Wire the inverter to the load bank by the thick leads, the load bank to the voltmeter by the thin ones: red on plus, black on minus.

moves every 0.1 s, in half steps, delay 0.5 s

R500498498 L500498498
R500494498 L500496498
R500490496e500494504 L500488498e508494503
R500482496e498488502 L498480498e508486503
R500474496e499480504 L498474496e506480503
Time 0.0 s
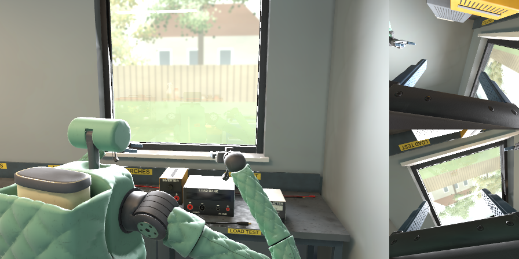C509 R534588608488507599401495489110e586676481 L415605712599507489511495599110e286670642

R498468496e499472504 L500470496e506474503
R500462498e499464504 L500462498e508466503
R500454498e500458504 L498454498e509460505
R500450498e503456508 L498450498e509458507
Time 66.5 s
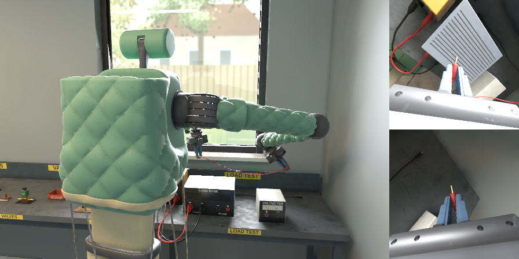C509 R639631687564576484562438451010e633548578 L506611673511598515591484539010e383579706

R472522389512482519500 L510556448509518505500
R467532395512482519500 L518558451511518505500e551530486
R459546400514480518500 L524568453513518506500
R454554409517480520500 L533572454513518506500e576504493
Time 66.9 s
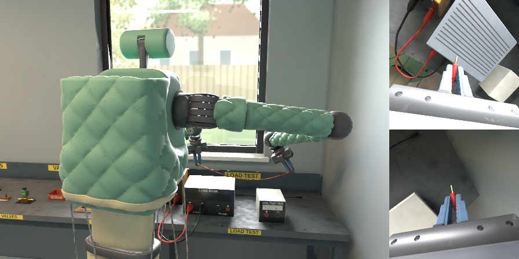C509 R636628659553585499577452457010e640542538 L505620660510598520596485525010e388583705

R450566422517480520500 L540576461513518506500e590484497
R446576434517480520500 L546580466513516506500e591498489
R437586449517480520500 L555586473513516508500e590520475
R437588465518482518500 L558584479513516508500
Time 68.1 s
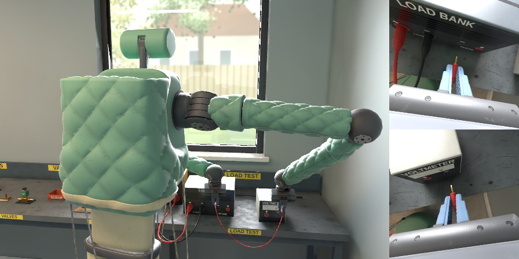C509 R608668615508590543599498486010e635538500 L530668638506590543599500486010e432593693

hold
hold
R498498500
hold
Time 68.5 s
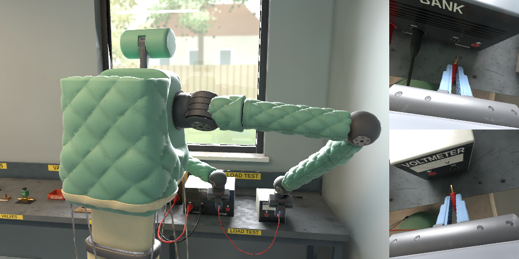C509 R605671615505589545599500488010e635539501 L532671638507589544599500485010e434594692

L496496500
R496498499
hold
L498498498
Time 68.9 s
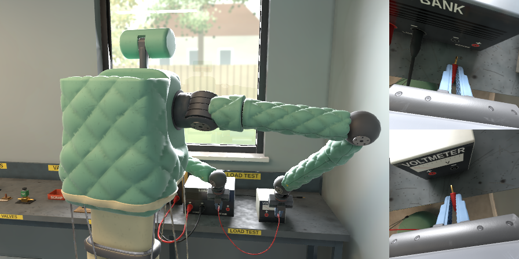C509 R606671615505589545599500488010e635539501 L532671638507589544599500485010e434594692

hold
hold
R492500503 L504502501
R485506510 L511506505
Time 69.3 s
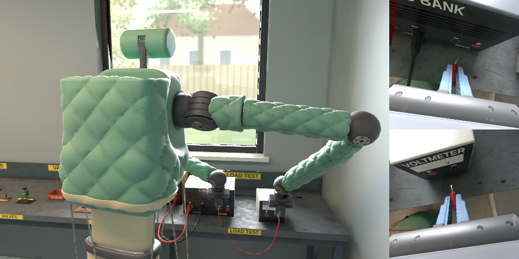C509 R605671616505589545599500488010e635539501 L532671638507589544599500485010e433593692

R476514517 L521514509
R469520524 L532520514
R463524529 L538524517
R463524531e507534560 L539524519
R473518524 L530518518
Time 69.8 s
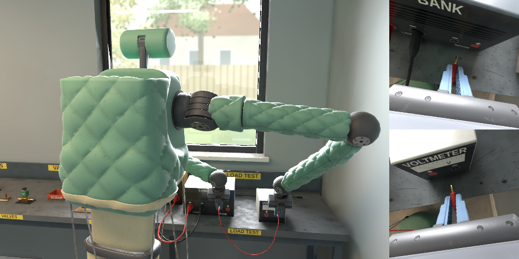C509 R604672617505589545599500489010e635540503 L533672639507589544599500485010e434594692

R480510519 L520510518
R487504510 L510502515
R493498507 L502498514e500504498
L499496512
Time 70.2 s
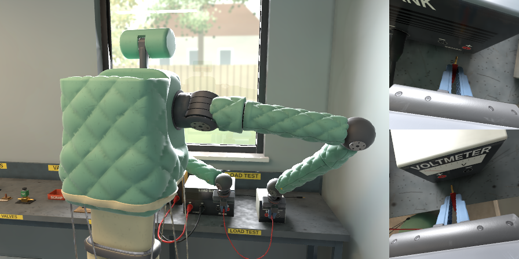C509 R597678623505589545599500488010e637546512 L542678642506589544599500485010e439595689

R498498502 L499498510
R498498502 L499498508
R498498502 L499498506
hold
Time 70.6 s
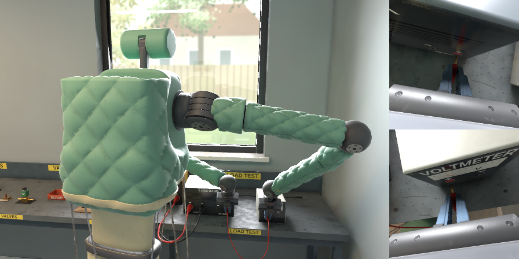C509 R595679626505589545599500488010e637549516 L545679646507589544599500485010e440595689

hold
L499496510504502498500
L500496518
L501496524504500500500
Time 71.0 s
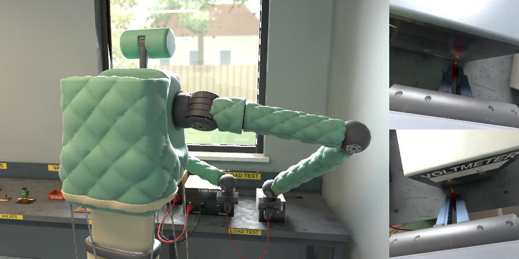C509 R595679627505589545599500488010e637549517 L545679648507590544599500485010e439595689

L501496522
L501496524
L501496526
L501496524508500497500
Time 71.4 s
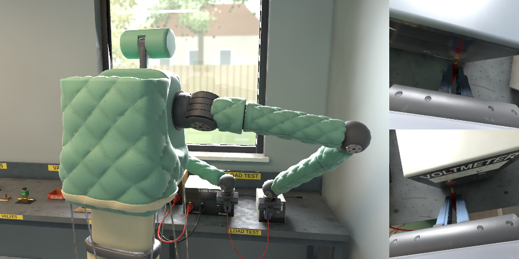C509 R595679627505589545599500488010e637549517 L545679649508589545599500484010e439594690

hold
hold
hold
L499496508504498500500
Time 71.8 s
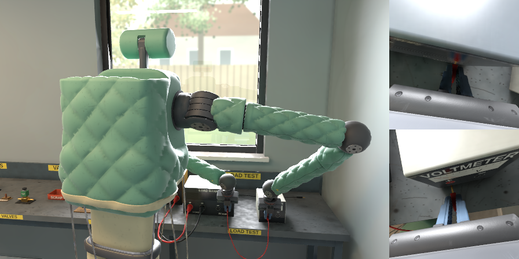C509 R595679627505589545599500488010e637549517 L546679651507590544599500484010e438593690

L498496500502498500500
L498496496502500500500
L495496495
hold
hold
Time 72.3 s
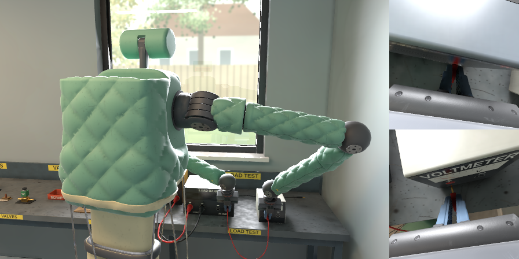C509 R595679627505589545599500488010e637549517 L546679651507589544599500484010e439593690

L498496496500500500514
hold
L498498498
L498498498
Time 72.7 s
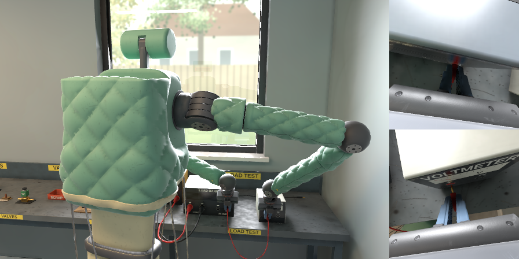C509 R595680627505589545599500488010e637549517 L546679651507589545599500484010e439593690

L497490494
L497480488
L500468480500502500500
L506456471500506498490
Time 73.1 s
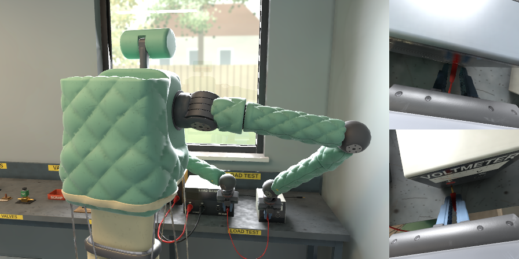C509 R595679627505589545599500488010e637549517 L546679651507589545599500484024e439593690

L524444465500516496500e526480499
L542440467501526496500e536472498
L564440480503536496500
L580444496503544494500
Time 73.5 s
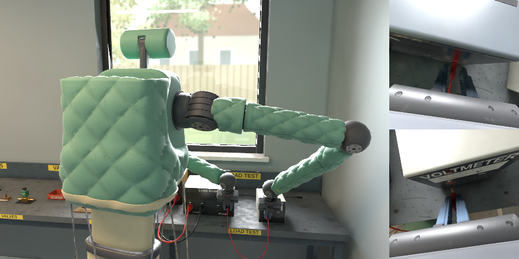C509 R595680627505589545599500488010e637549517 L546676648508589545599500484024e440592690

L591444517503548494500
L589446535505550493500
L591450551507552493500
L590458561507552495500e523448507
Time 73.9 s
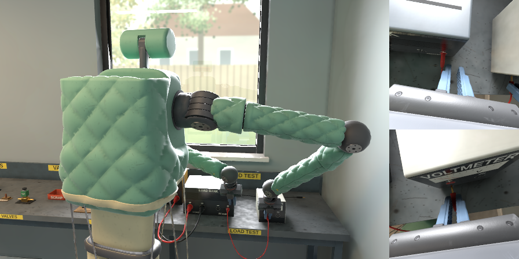C509 R595679627505589545599500488010e637549517 L553666642516589543595498469014e444588691

L588472564507550495500
L584488562507546495500
L571506554508538497500
L556520542506530497500
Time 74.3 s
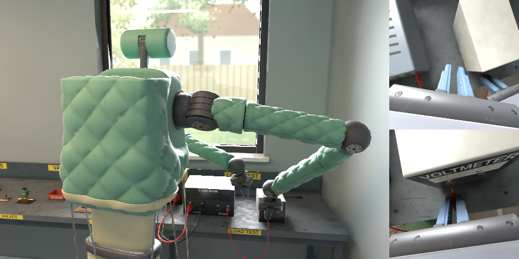C509 R595680627505589545599500488010e637549517 L576653649537586536574496433014e453570694

L533526522504520498500
L514526512502510498500
L502518504
L498510500
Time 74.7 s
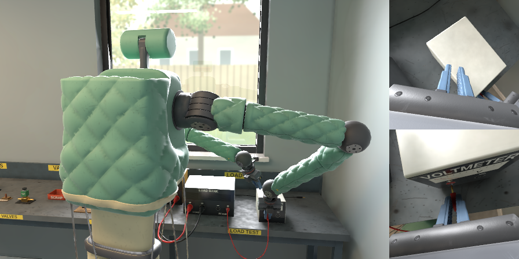C509 R595679627505589545599500488010e637549517 L595651663550583526547499412014e457562694

L496504499
hold
hold
hold
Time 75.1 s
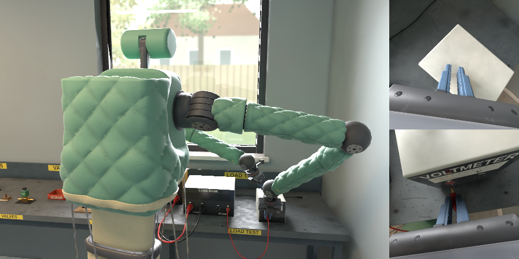C509 R595680627505589545599500488010e637549517 L600657666553582522538500408014e459563693

L498500498
L498506498
L496510499
L496514499500502500500
L496518499
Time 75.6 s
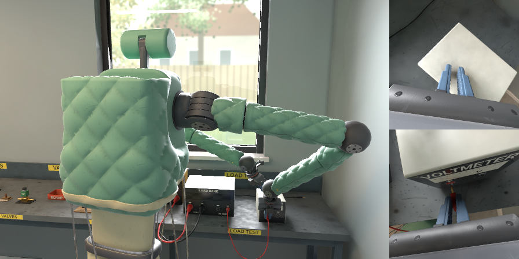C509 R595679627505589545599500488010e637549517 L600658666553582522539500408014e459564693

hold
hold
R501498506500498498500 L496520499
R499496510 L496524499
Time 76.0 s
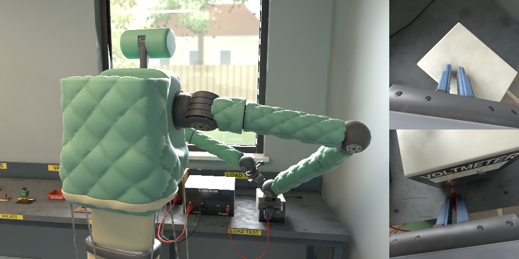C509 R595679627505589545599500488010e637549517 L600658666554581522538500408014e459565692

R499496512 L496526499
R501498512
R501498508
L496528499
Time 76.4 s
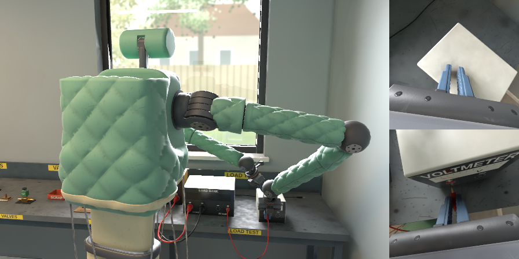C509 R595680627505589545599500489010e637549517 L600658666554581522538500407014e459565692

hold
hold
R499496510
R500496520502500500500
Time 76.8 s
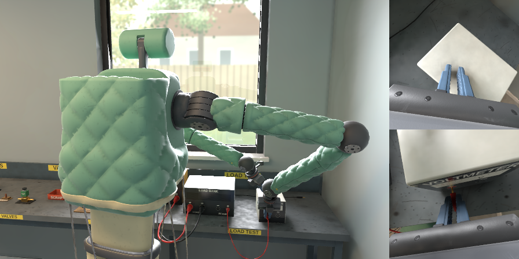C509 R595679629505589545599500489010e638550519 L600658666555581523538500407014e459565692

R501496522
R500496520504500500500
R500496520
R501496522
hold
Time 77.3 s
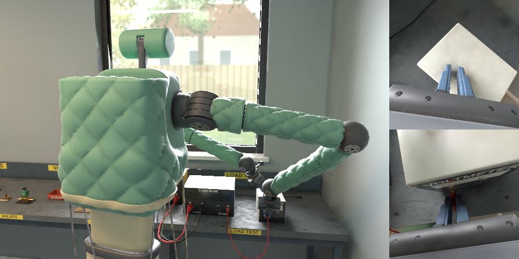C509 R595679631505589545599499489010e638551520 L600658666555581523538500407014e459565692

hold
R501496510504500500500
R498496500502500500500
R498496496
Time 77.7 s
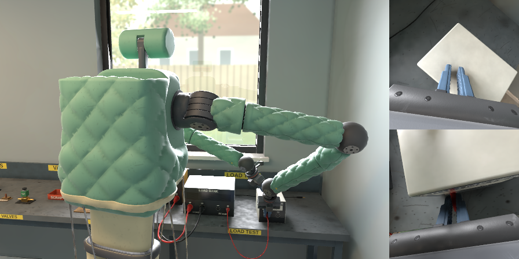C509 R596679632505589545599500489010e638551521 L600658666555581523538500407014e459565692

R498496496
R498496496500500500500
L496526500
hold
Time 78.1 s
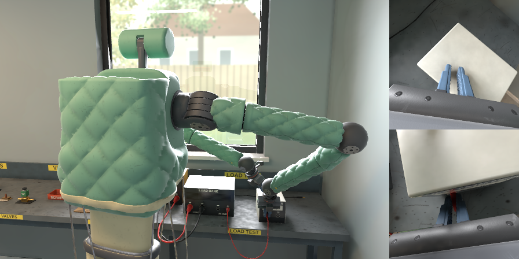C509 R596679632505589545599500489010e638551521 L600658666555581523538500407014e459565692

hold
R498496498500500500514
hold
R498498498
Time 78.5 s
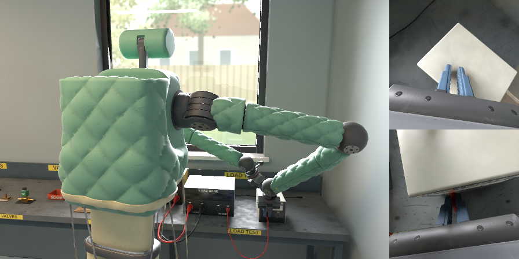C509 R596679632505589545599500489010e638551521 L600658666554581522538500407014e459565692

R498496498 L496524499
R498490496 L496518499
R499482490 L496508499
R500466480 L496490500498498502500
R501452474500502500500 L495472507498494502510
R508438471500508500500 L488458520498484502500
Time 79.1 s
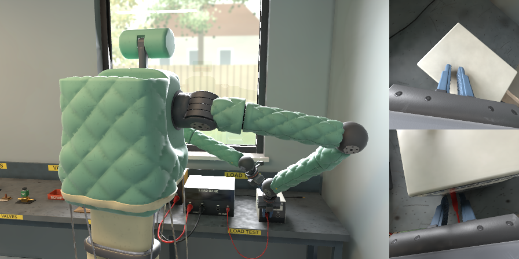C509 R596679632505589545599500489024e638551521 L600658666554581522538500407014e459565692

R519430473502514500500 L482456530498476502500
R533430486502520502500 L477468545496466500500
R544438501502524502500 L477482559494458501500
R552446516502528502500 L476492567494452503500
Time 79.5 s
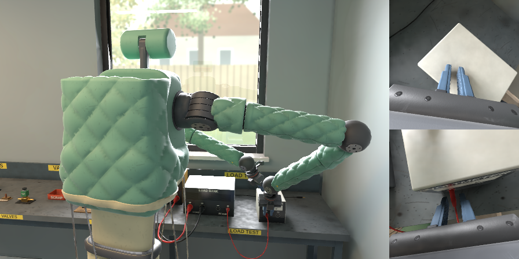C509 R597673629505589545599500488024e637547514 L600656667553582523540500408019e459563693

R552454530502530504500 L474494568494450503500
R553464540502530502500 L470496566496450502500
R550472548502528502500 L470496564496452502500
R550478558504528501500 L466496567496450502500
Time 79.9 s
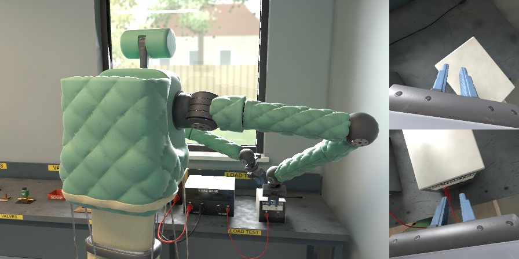C509 R604658626511589545597501474024e636539504 L596649677545583532562498421024e457561695

R548484565504530501500e512518565 L462498567496450502500
R547490571502530502500e513518575 L460498565496450500500
R548496579502530500500 L458500566498448500500
R544504579502530500500 L457504562498450502500
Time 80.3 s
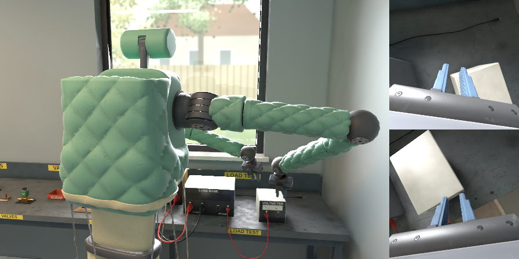C509 R616650634519588543588504453024e636538505 L591649692528586543586496450024e456562695

R544508581504530501500 L453504560496450502500
R545512583504530501500 L451504560496450500500e510526485
R543514583502530500500 L449504557498450500500e510526485
R543516583502530500500 L442508553498450502500e512524484
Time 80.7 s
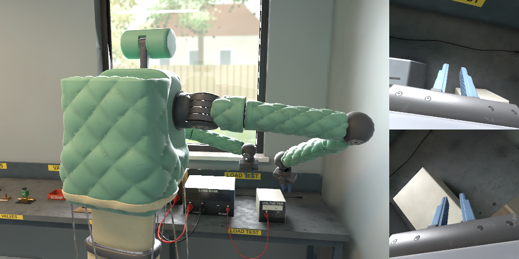C509 R628649650527588539575506435024e639542519 L583649707510587548599496487024e455565695

R542520581504528500500 L442508550498452502500
R543522583504530500500 L437510546500450502500
R541524584504530501500 L435512542500450500500
R540524580502530502500 L434514536498452500500
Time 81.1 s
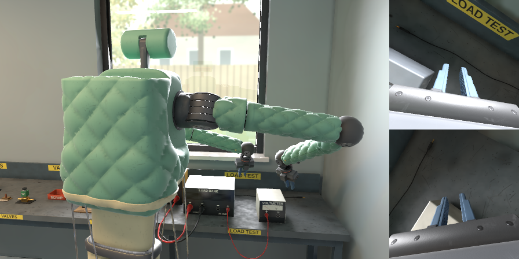C509 R637652667533588535561509421024e639546532 L574651720493589546598497521024e455567694

R540522578502530500500e468538613 L429518529498450502500
R540522578504530500500e462538616 L424522523500450502500
R540522576504530500500 L423524516500450500500
R539522574502530502500 L420528506500450500500
